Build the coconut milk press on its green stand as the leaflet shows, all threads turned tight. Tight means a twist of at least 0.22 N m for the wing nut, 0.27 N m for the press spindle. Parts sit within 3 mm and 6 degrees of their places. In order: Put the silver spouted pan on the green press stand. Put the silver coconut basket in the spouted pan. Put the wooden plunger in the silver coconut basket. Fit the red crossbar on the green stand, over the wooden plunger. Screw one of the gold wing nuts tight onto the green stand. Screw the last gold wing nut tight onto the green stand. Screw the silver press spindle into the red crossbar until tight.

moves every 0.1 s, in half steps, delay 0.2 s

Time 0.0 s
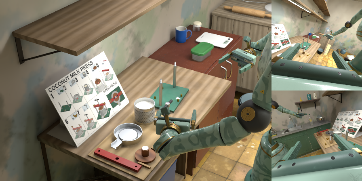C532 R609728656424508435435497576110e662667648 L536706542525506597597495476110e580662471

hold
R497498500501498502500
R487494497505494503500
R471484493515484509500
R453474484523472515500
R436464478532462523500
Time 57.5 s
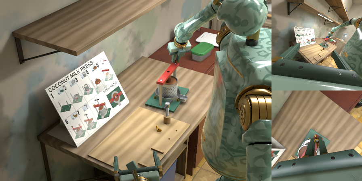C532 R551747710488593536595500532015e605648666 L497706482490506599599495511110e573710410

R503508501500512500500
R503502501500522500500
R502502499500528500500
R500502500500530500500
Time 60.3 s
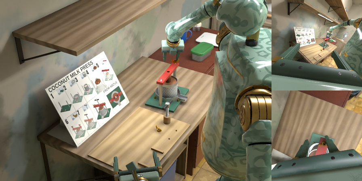C532 R547747711498592538600500506054e600652668 L497707482490507599599495511110e573710410

R466500463498494501500e492512503
R454500490498492501500
R456500521500492500500
R469500544500492500500
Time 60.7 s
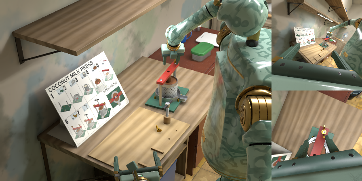C532 R542748704496593537599500511055e600654668 L497706482490506599599495511110e573710410

R493500553501492502500
R515500550501492502500
R537500530500492500500
R548498505500494500500
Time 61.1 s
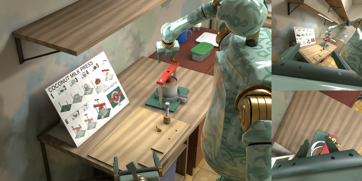C532 R539748713494593537599500517055e597656668 L497707482489506599599495511110e573710410

R544500475502492499500
R537500452502492499500
R514502441500492500500
R493502441497494499500
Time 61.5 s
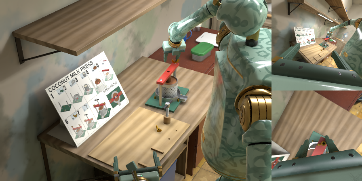C532 R547748710491592537597500523054e602650667 L497707482489507599599495511110e573710410

R469500464498494501500
R454500490500492500500
R455500517500492500500
R465500541500492500500
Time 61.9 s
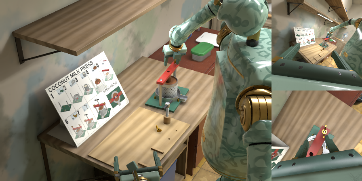C532 R542748703490593537596500528056e601651667 L497706482490506599599495511110e573710410

R488500553500492500500
R511500551501492502500
R534500531501492502500
R546498506500492500500
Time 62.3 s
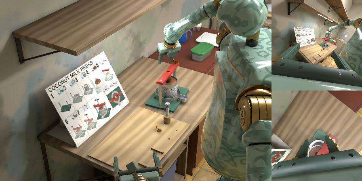C532 R539748712488593535594500533055e598654668 L497707482489507599599495511110e573710410

R549500477500492500500
R542500456502492499500e533472491
R519502443500494500500e525486494
R497502442499494498500e508492497
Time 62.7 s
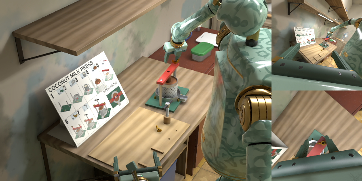C532 R547748709485592535592500539055e604649667 L497707482489507599599495511110e573710410

R473498463499494498500e492506503
R456500488497492499500
R451500517498492501500
R460500539501492502500
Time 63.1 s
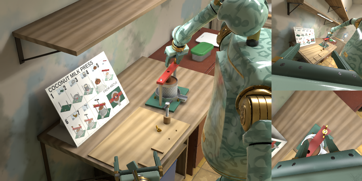C532 R543748701484593534590499543055e604650667 L497706482490506599599495511110e573710410

R486500551501492502500
R508500550501492502500
R534500531500492500500
R547500507502492499500
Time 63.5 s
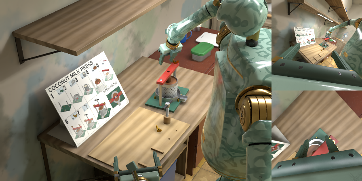C532 R539749710482593533587500549055e600653668 L497707482489507599599495511110e573710410

R548500480502492499500
R541500465500494500500
R532504483
R523508507499500498483
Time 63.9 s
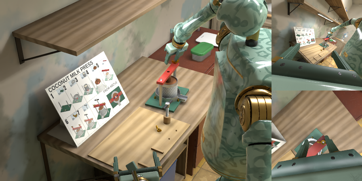C532 R547748708479592532584500554055e605648666 L497707482489507599599495511110e573710410

R511506515
R504504511
R502502506
hold
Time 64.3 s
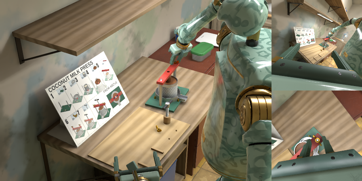C532 R550750710480593532584500554038e605647666 L497707482490507599599495511110e573710410

hold
R500498500500500500463
hold
hold
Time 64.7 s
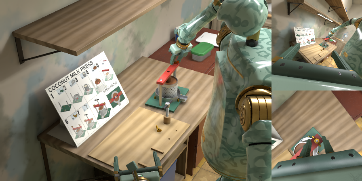C532 R550750710480593532584500554036e605648666 L497707482490506599599495511110e573710410

hold
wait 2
R499500498500514500500
R500500500500528500500
R500500500500534500500
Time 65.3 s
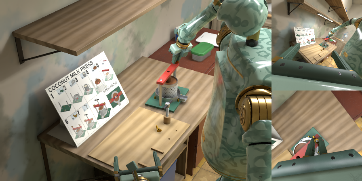C532 R551750710481593532585500553014e605648666 L497707482490507599599495511110e573710410

R499500498500536500500
R499500498498536501500
R499500498498536501500
R499500498500536500500
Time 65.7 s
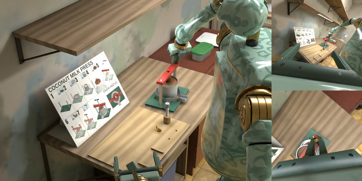C532 R551750710489593536596500529014e603649667 L497706482490507599599495511110e573710410

R499500498500534500500
R499500498500534500500
R499500498500536500500
R499500498498536501500
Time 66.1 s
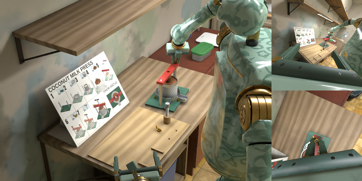C532 R551750710499593538600500503014e601651668 L497706482490507599599495511110e573710410

R499500498498536501500
R499500498500536500500
R499500498500536500500
R499500498500536500500
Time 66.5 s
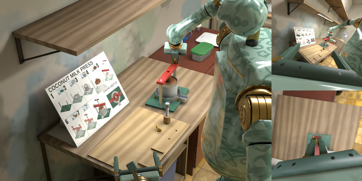C532 R551750710509593537597500477014e598654668 L497706482490507599599495511110e573710410

R499500498500536500500
R499500498500536500500
R499500498500536500500
R499500498498538501500
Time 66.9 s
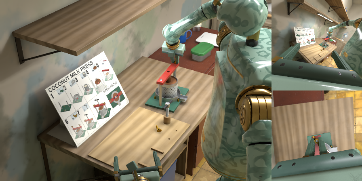C532 R551750710518593533588500452014e595657669 L497706482490507599599495511110e573710410

R499500498498538501500
R499500498499538498500
R499500498499536498500
R499500498499524498500
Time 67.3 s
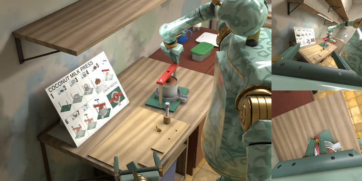C532 R551750710525593528573500432014e592661669 L497706482490507599599495511110e573710410

R499500498499512498500
hold
hold
R499500498499506498525
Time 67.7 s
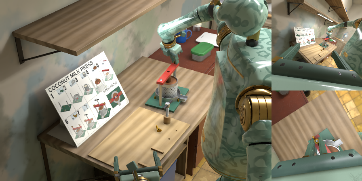C532 R552750710528593525565500424014e591662669 L497706482490506599599495511110e573710410

hold
hold
hold
hold
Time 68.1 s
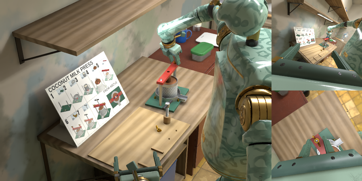C532 R551750710529593524563500422039e591662669 L497707482489506599599495511110e573710410

hold
hold
R492476490500498500500
R487456473500494500500
R482464441500482500500
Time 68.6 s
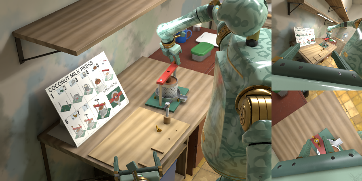C532 R551749710530592524563500422039e591661669 L497707482490507599599495511110e573710410

R478488410500472500500
R477498396500466500500
R477500394498464501497
R477502394498464501500
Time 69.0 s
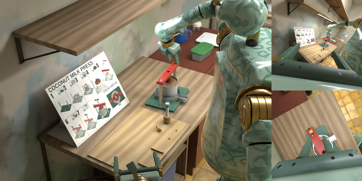C532 R546744695525592528574500433039e595657668 L497707482490506599599495511110e573710410

R477502394499466498500
R476502392499466498500
R475502394498464501500
R477502394498464501500
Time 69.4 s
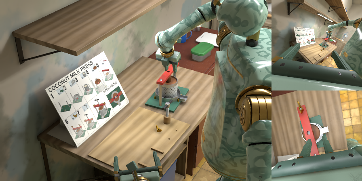C532 R541744672517592534589500455036e592659669 L497707482490506599599495511110e573710410

R477500394500466500500
R474500393500466500500e449552494
R474502393500464500497e441556488
R474506397500464500500
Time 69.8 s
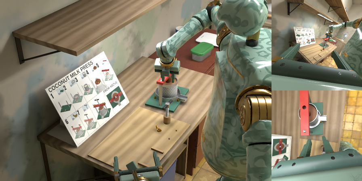C532 R536744649507592537598500480036e584669668 L497707482490507599599495511110e573710410

R477516400499464498500
R478526410500462500500
R483540424498462501500
R487560441498464501500
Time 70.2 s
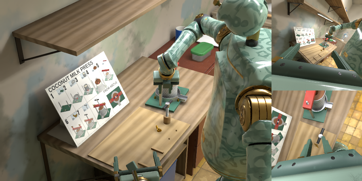C532 R530747626497592538600500508033e570683663 L497707482490507599599495511110e573710410

R488578460500464500497
R493592479500464500500
R497600492498464501500
R497588499499470503500
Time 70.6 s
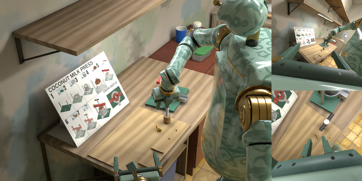C532 R527761615488592536594499535030e567695657 L497707482490507599599495511110e573710410

R498568501499478503500
R501538502498488501500
hold
hold
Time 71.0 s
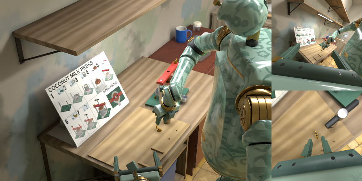C532 R526778614481593532585499553030e569699655 L497707482490507599599495511110e573710410

hold
hold
hold
R496514506
R491530511
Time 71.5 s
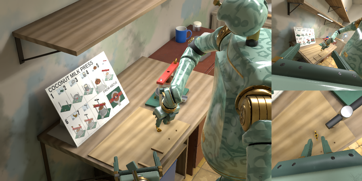C532 R526779614480593532585500553030e569699655 L497707482490506599599495511110e573710410

R491536511
R491534511
R494530508
R496526506500500500470
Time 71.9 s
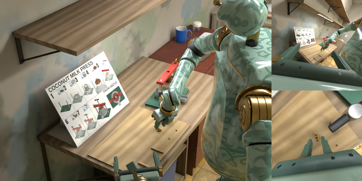C532 R524785617481593532585500553030e569701654 L497707482490507599599495511110e573710410

hold
hold
hold
hold
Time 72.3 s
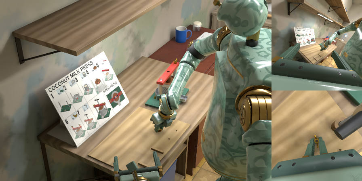C532 R524789618481593532585500553015e569703653 L497707482490506599599495511110e573710410

hold
R501488502
R502478499
R504472492
R508466487
